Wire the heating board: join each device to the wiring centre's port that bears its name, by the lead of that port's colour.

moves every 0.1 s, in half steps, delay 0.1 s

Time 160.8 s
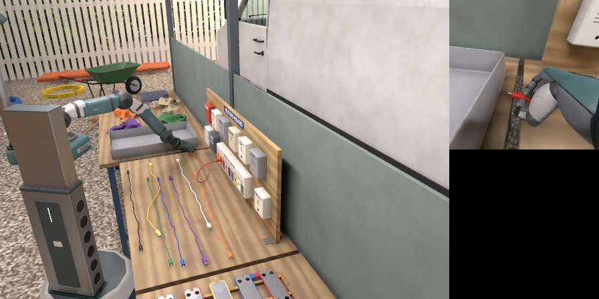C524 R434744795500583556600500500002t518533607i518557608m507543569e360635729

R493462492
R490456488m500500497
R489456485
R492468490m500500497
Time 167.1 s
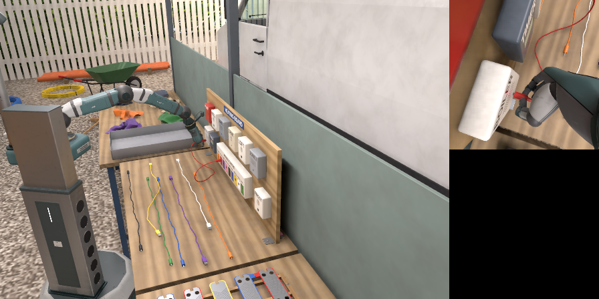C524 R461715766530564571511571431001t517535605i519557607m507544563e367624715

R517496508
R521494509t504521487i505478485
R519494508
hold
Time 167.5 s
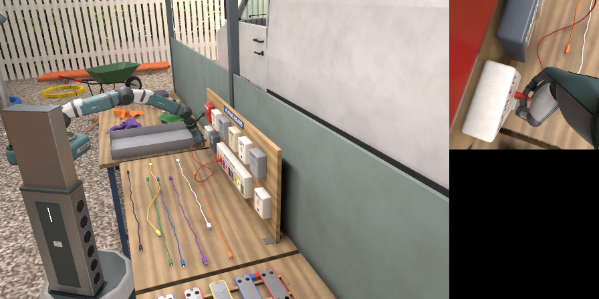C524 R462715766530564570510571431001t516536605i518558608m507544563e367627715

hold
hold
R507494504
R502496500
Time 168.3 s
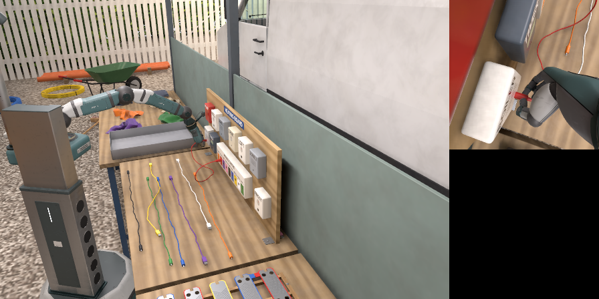C524 R462715766530564571511571431001t516535606i518557608m507544563e367625715

hold
Rt503517490i504482488m500501499
Rt503513493i503485492m500501498
Rt502509495i502489494
Rt502507496i502491495m500500499
R498498500t501503499i501497499m500500501
R498496500t500499500i500501500
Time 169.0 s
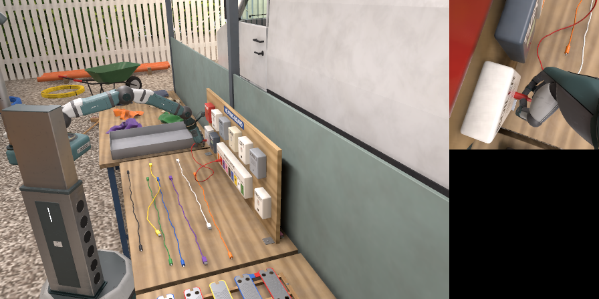C524 R462715766530564571511571431002t516535606i518557608m507545561e367625715

Rt500497501i499503500
R498496500t500495500i499504499
R491484492498496502500t500490500i499510499m500499505
R484470480493490505500t501494500i499510498m500498507
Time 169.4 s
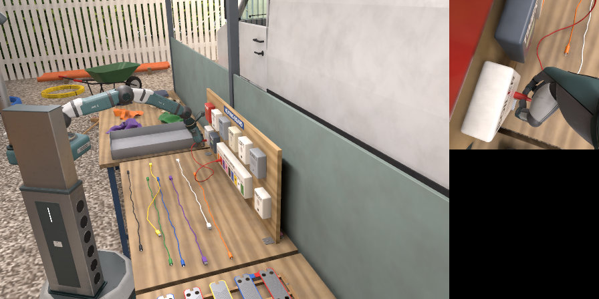C524 R461715766530564571511571431008t516531606i518562609m507545562e367622714

R476466458489482506500i499507499m500500507
R471470436487478505500i500501500m500500506
R466480419487476503500m500500505
R462490410487474503500i500498500
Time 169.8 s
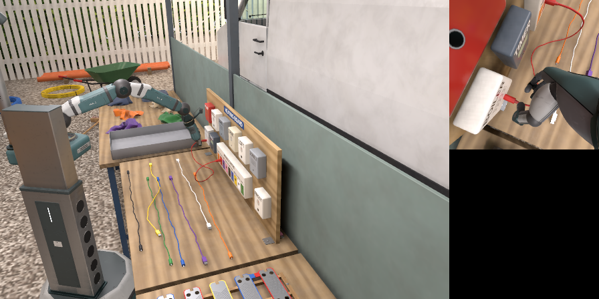C524 R456708756519570569518566427016t517526607i517569608m507544571e365610709

R458502407488472499500m500499503
R458510407489472496500i500499500
R456514409491474492500
R451516412492474488500
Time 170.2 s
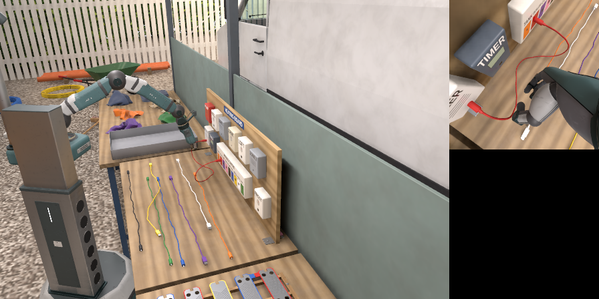C524 R447709736507576565534560427014t517526607i517568608m507543574e362598700

R445520415491476484500
R442524418492476482500
R437526421490478479500
R432526426490482478500
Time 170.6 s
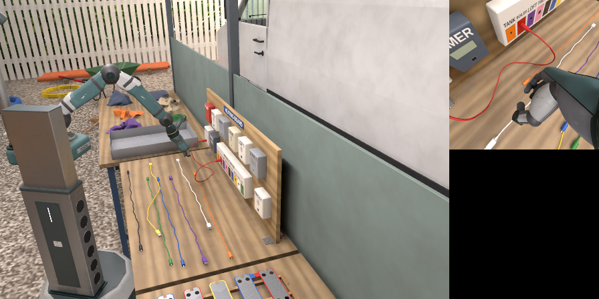C524 R436713720505578562551551431014t517526607i517568608m507543574e359592694

R425526431492488480500
R422526434493494484500
R424524435496502491500
R422524434498510498500
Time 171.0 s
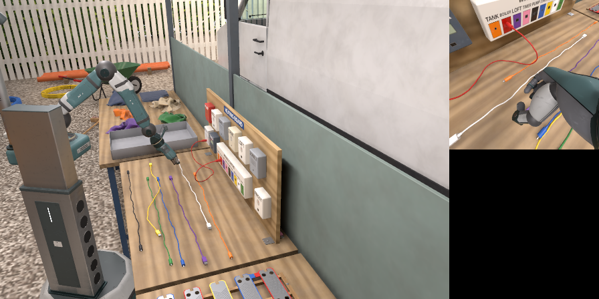C524 R419719704512581557565538434014t517526607i517568608m507543574e356586686

R422522432500514500500
R425522431500516500500
R429520430500518502500
R437518431500518502500
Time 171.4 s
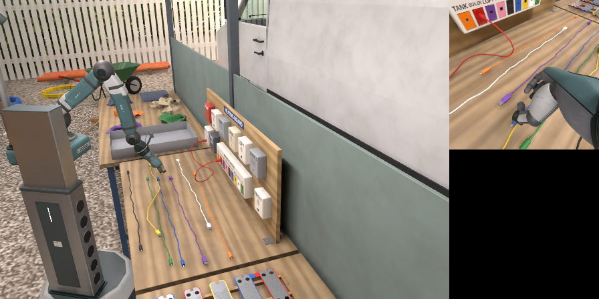C524 R405723691517581556559537428014t517526607i517568608m507543574e356586680

R461510455
R486504481500504500500
hold
hold
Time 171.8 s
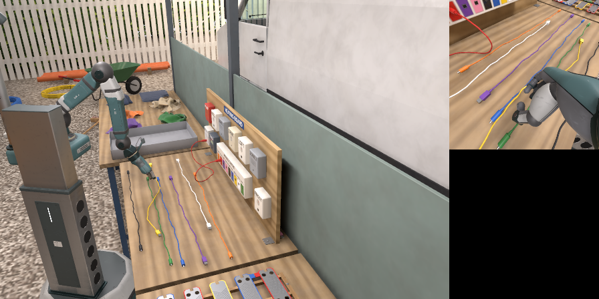C524 R396726682522581554553537423014t517526607i517568608m507543574e357586675

hold
hold
B500500503
B500500511
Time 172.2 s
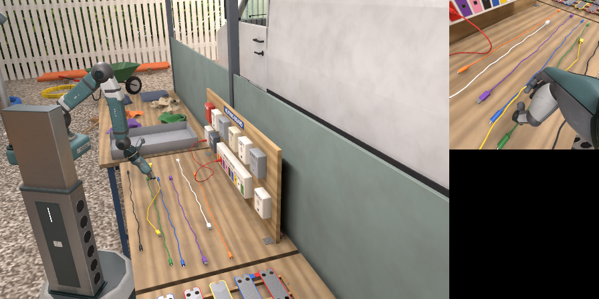C524 R396726682522581554553537423014t517526607i517568608m507543574e357586675

B500500523
R500500502 B500500536
B500500548
B500500557
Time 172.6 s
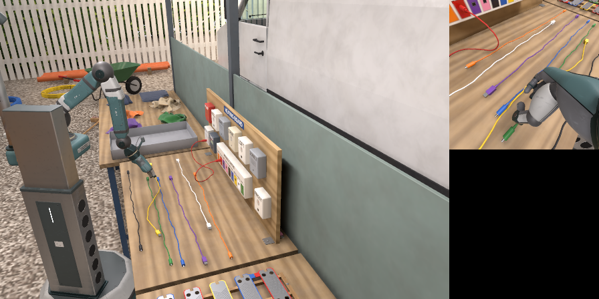C524 R395726690517581556558537428014t517526607i517568608m507543574e355586681

B500500565
R500500502 B500500572
B500500577
B500500579
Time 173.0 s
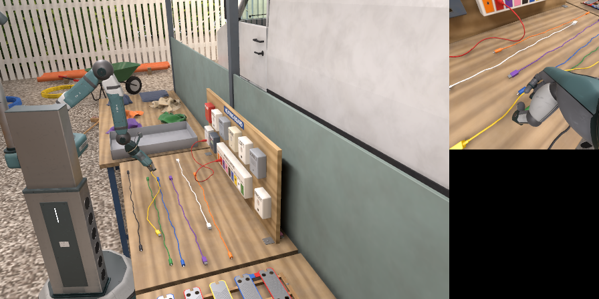C524 R387726711506581558571537441014t517526607i517568608m507543574e350587695

B500500579
B500500578
B500500575
B500500569
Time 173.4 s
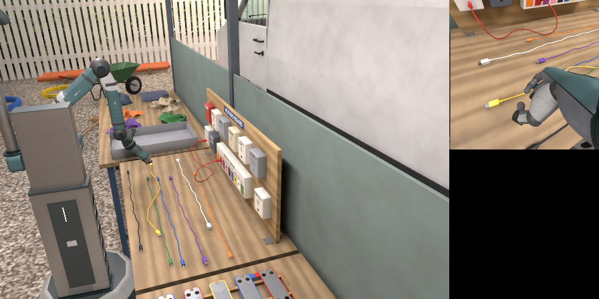C524 R374726732492581558583537459014t517526607i517568608m507543574e341587708

B500500562
B500500554
B500500543
R500500498 B500500531
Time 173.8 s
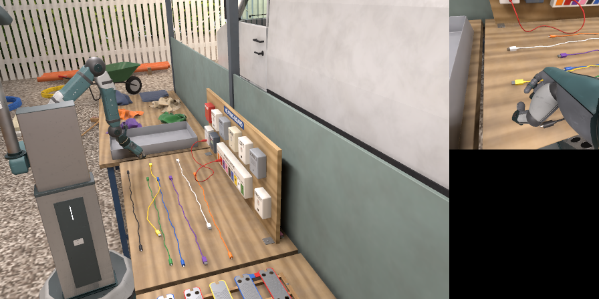C524 R362726745483581556589537473014t517526607i517568608m507543574e335587715

B500500519
hold
B495500501
B487500499
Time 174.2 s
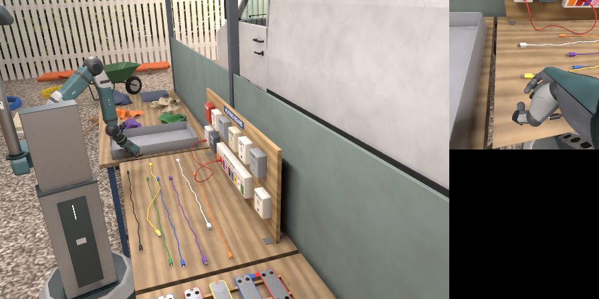C524 R356726749480581555590537478014t517526607i517568608m507543574e332587717

R502498498 B478500499
B469500499
B461500499
B453500500
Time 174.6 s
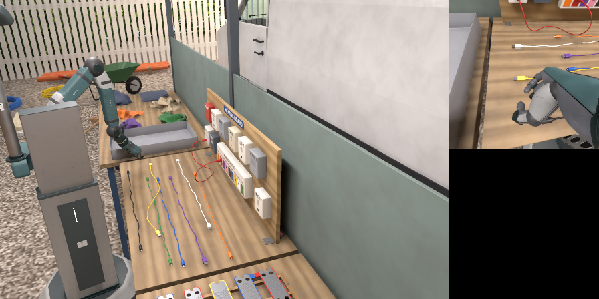C524 R361726742480581555590537478014t517526607i517568608m507543574e336586710

R500500498 B447500500
B441500500
B437500499
B433500499
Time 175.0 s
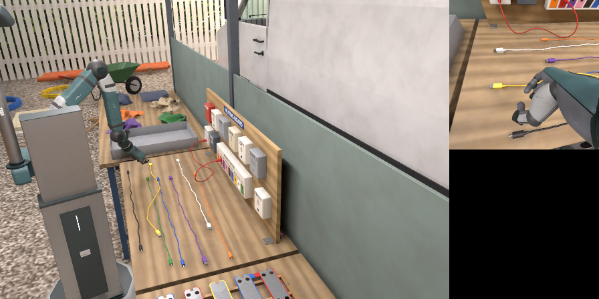C524 R371726723480581555590537478014t517526607i517568608m507543574e346586691

B430500499
B428500499
B428500499
B429500499
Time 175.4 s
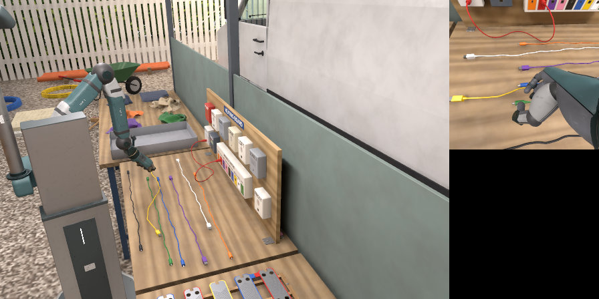C524 R388726694480581555590537478014t517526607i517568608m507543574e364586658

B430500499
B433500500
B438500500
B443500500
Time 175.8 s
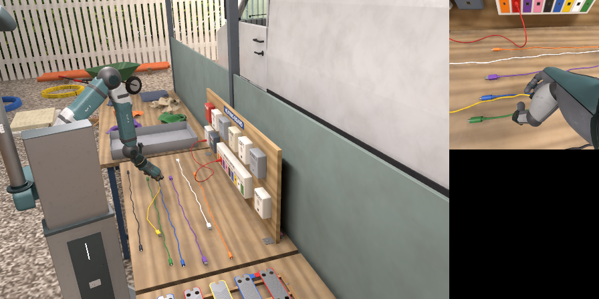C524 R400726671480581555590537478014t517526607i517568608m507543574e375586639

B449500499
B455500499
B463500499
B471500500
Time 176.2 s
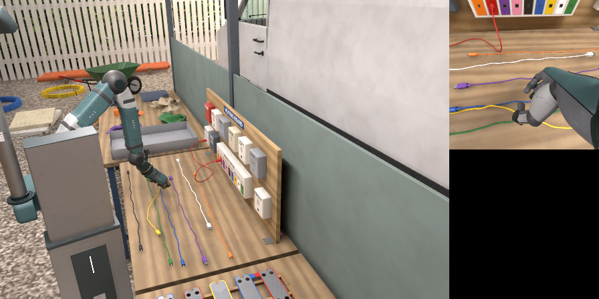C524 R411726651480581555590537478014t517526607i517568608m507543574e386586620

B480500500
B489500500
B497500498
B500500490
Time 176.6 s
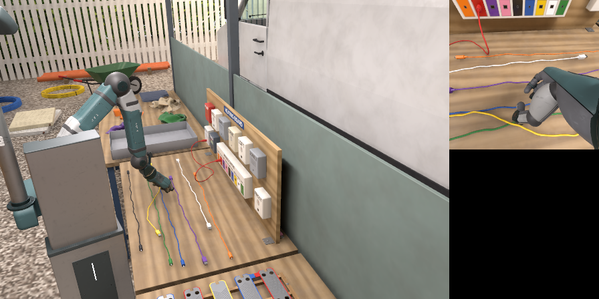C524 R416726643480581555590537478014t517526607i517568608m507543574e390586611

B500500478
B500500465
R502500498 B500500454
R500500500500500500500 B500500444
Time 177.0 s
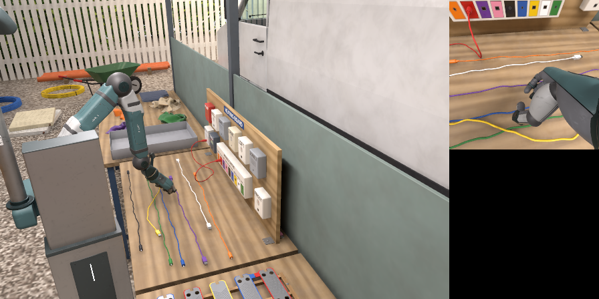C524 R420726639483581556589537473014t517526607i517568608m507543574e393586609

R500500498 B500500435
B500500428
B500500424
B500500422
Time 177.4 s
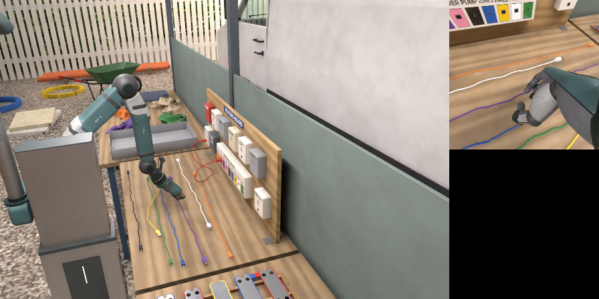C524 R434726624494581558582537456014t517526607i517568608m507543574e402586599

B500500421
B500500422
B500500426
B500500432
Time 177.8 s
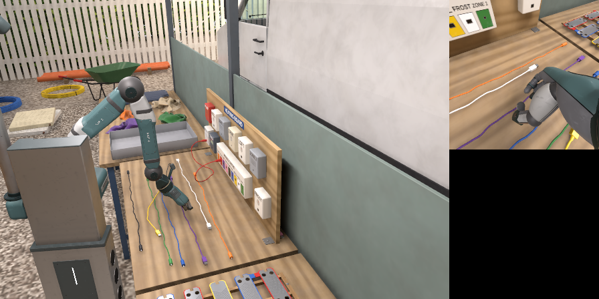C524 R447726602508581558570537439014t517526607i517568608m507543574e410586585

B500500440
B500500449
B500500460
R500500500 B500500472
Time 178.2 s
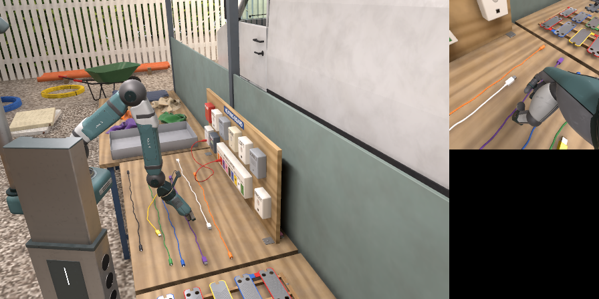C524 R453726583518581556558537427014t517526607i517568608m507543574e414586573

B500500484
R500500502
hold
hold
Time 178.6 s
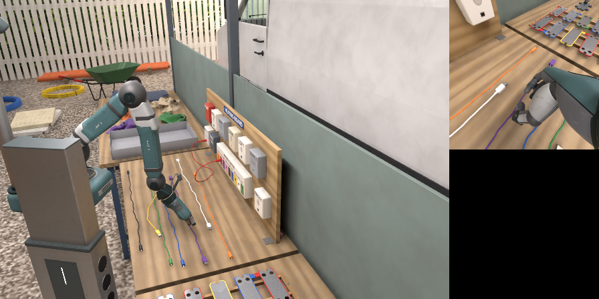C524 R455726577521581555553537424014t517526607i517568608m507543574e415587570

hold
R501494533500492500500
R502488566500482500500
R495496591500474500500
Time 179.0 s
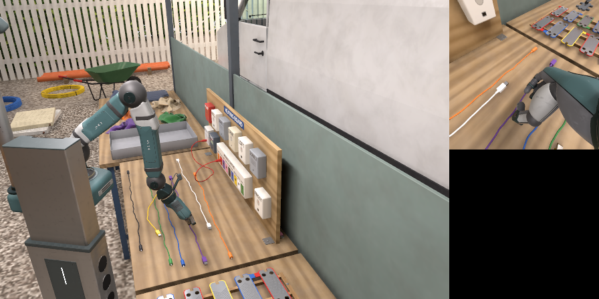C524 R455725579520581555555537425014t517526607i517568608m507543574e415586571

R485508601500472500500
R479516606500470498500
R481516610501468496500
R483516611499466494500
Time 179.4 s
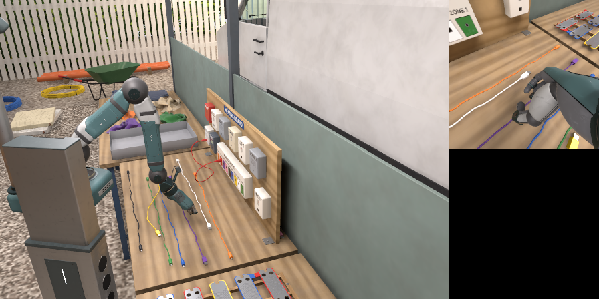C524 R452726599509581558569537438014t517526607i517568608m507543574e414587583

R483516611500466492500
R484514611500466490500
R486512612500466490500
R488508612501466488500
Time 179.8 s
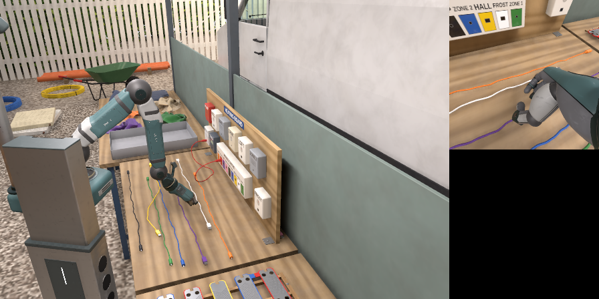C524 R448730622499582558584532456014t517526607i517568608m507543574e414592598

R488506614501466488500
R490506612501468488500
R492504613501468486500
R497502612503470486500
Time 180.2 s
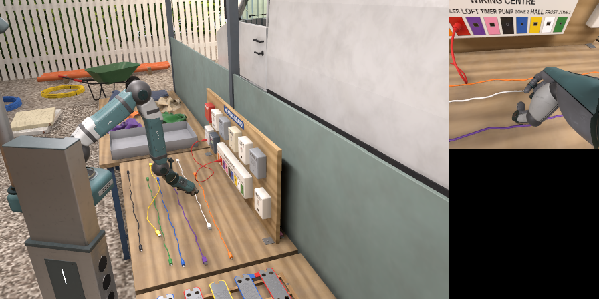C524 R446731645492582557595524478014t517526607i517568608m507543574e411596611

R499500612503472486500
R501500611503472486500
R505498610503474484500
R508500608503476484500
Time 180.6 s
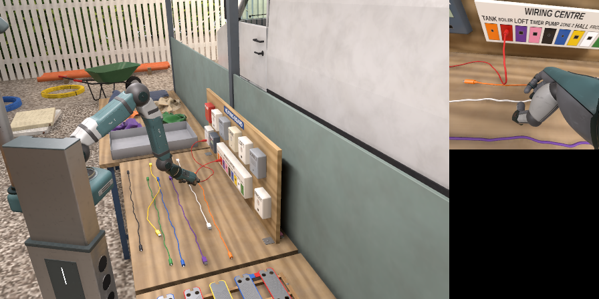C524 R446732668488583555599514500014t517526607i517568608m507543574e406601622

R512502605503478484500
R513508595501480486500
R512514580501484488500
R510522559502490492500
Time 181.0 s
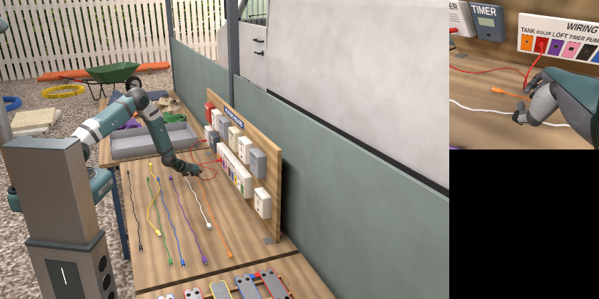C524 R448733692488583554598502518014t517526607i517567608m507543574e403610631

R506528540503494497500
R504522519
hold
hold
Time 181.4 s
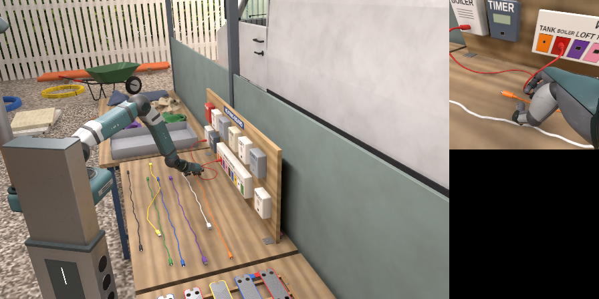C524 R449737699488583554598500522014t517526607i517567608m507543574e403616634

R500498500500500500500
R500500500
hold
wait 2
R504506521500498500500
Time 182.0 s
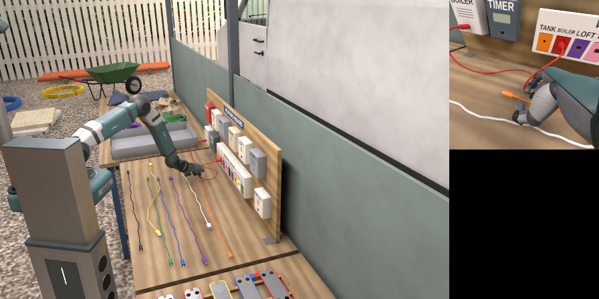C524 R449738699488583554598500522014t517526607i517567608m507543574e403616634

R508512541
R505520542502498500500
R504526529502498500500
R500528518500498500500
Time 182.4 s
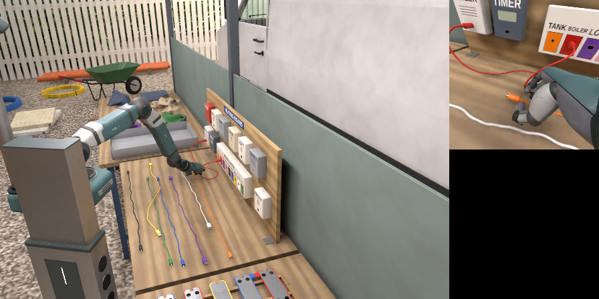C524 R450740705487583554597500523014t517526607i517568608m507543574e403620636

R499526514
R498518508
hold
hold
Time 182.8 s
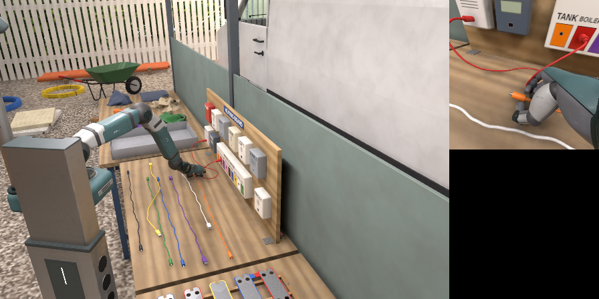C524 R451744708487583555597500524015t517526607i517568607m507543574e403626637

R496502501t500505500i500495500
R496500501
hold
Ri501495500
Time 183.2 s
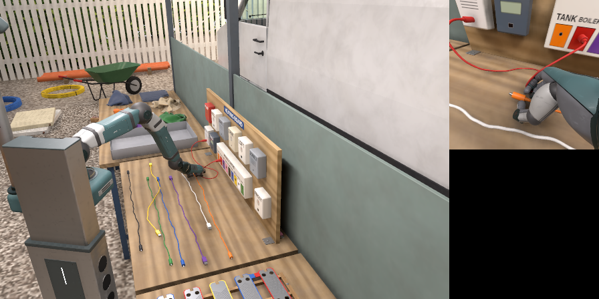C524 R451744708487583555597500524009t517530607i517565607m507543574e403625637

hold
Rt500501500i500495501
Rt501502500i500501500
Rt501503500
Rt500503500
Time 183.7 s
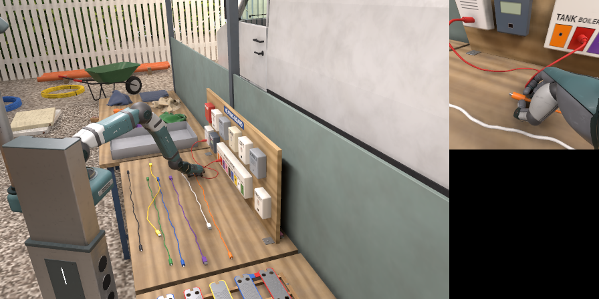C524 R451744708487582555597500524006t518532607i518563608m507543574e403625637

Rt500503500
R498496502t500503500
R498486502i500500501
R498472498
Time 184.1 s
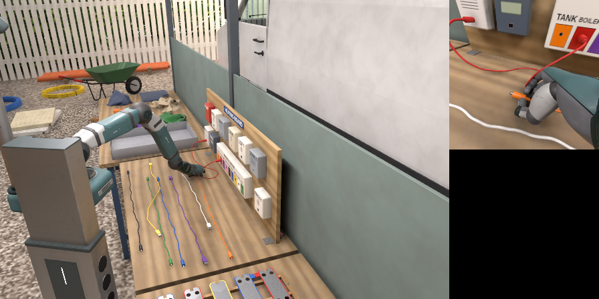C524 R451744708487583555597500524004t518535607i518565607m507543574e403625637

R501460494
R502456490t500499499i500497499m500500499
R502460490t500501500i501495500m499500500
R501474494500500500500i501495500
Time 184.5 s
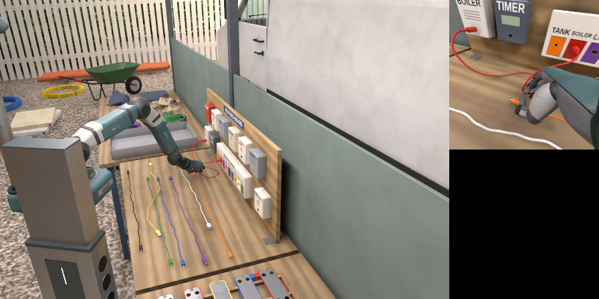C524 R451735707487583554597500524002t518536606i518564608m507543574e402616635

Ri501495500
Ri500495500
Ri500495500
Rt499501500i500495500
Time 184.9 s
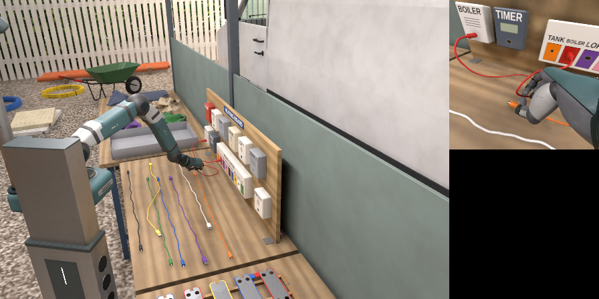C524 R451733706487583554597499524000t518538607i519558608m506543574e402615634

Rt500502500i501495500
Rt500503500i501495499
Rt500504500i501495499
Rt500504500i500495499
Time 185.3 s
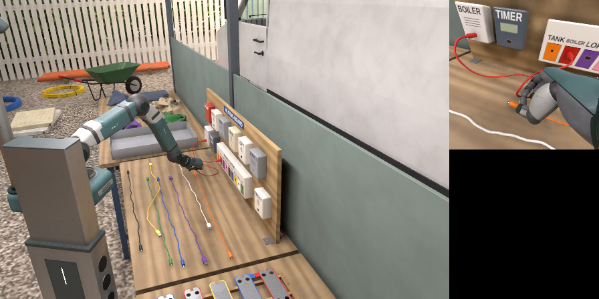C524 R451733706487583554597499523000t518539607i519553608m506543574e402615634

R500500502t500505499i500495498
Rt500505499
Rt500506499i501496498
hold
Rt501504497i501496497
Rt502509494i502491494m500500498
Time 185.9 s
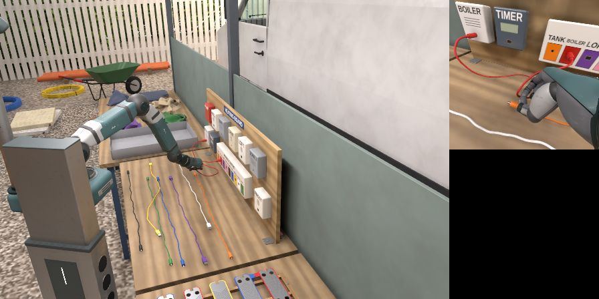C524 R451733706487583554597500524000t517542609i519552609m506543574e402615635

Rt503513491i503487491m501500497
Rt502514491i503487491
Rm500500497
Rm500500497
R500500498m500500497
Rm500500497
Rm500500497
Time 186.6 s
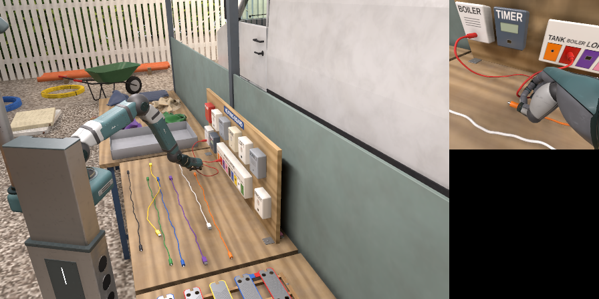C524 R451733706487583554597500523000t517542607i519551608m507543569e402615635

Rm500500497
Rm500500497
Rm500500497
Rm500501498
Rm500501498
Rm500501499
R491502492t502511492i502490492m500501500
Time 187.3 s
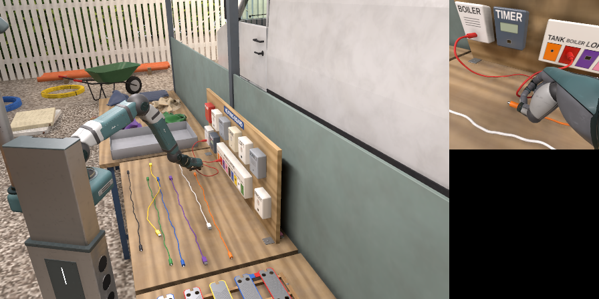C524 R451733706487583554597499524000t517542607i519551608m507544564e402615635

R476506477t501501496i500500496m500500502
R474512470t500489499i498512499m500500506
R485522472t500484501i498516500m500497509
R496522481t500486502m500498506
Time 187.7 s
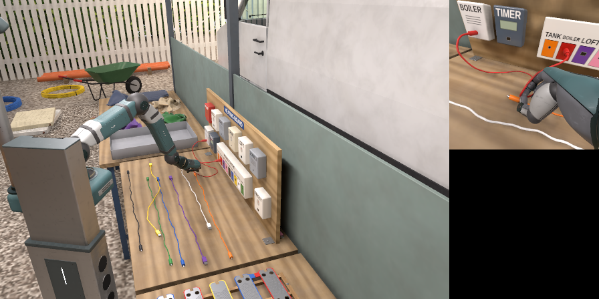C524 R447734702487583554597500524000t517540605i519554606m507544565e402614634

R498514491500500500500m500498504
Rt500497499m499501503
Rt500499499
hold
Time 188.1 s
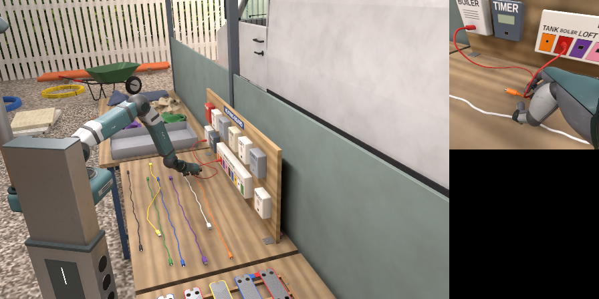C524 R446738700488583554597499523013t517527607i518567608m506542573e402616634

Rm500501501
hold
hold
R510506519
R523514536
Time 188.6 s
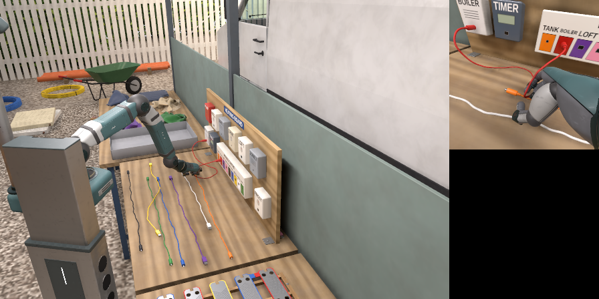C524 R447738700488583554597499523014t517526606i518568608m506544574e402616634

R523520538
R515526528500500502500
R506528518
R504524511
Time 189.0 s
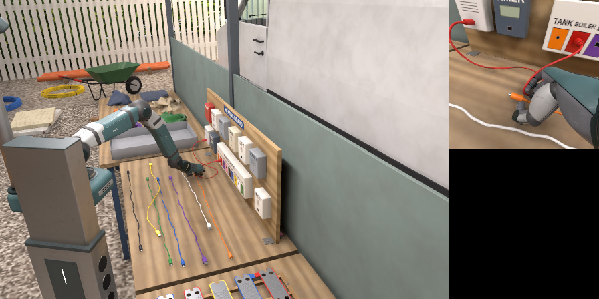C524 R451743708486583554597500524014t517526606i518568608m506544574e403624637

R501516504
hold
R498502500
Ri499500500
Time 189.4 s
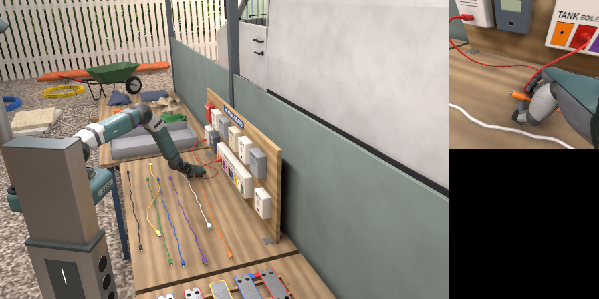C524 R451745708487583554597500524014t518526606i518568607m506544574e403626637

Rt500505500i500495500
hold
R498500500
Ri501495500
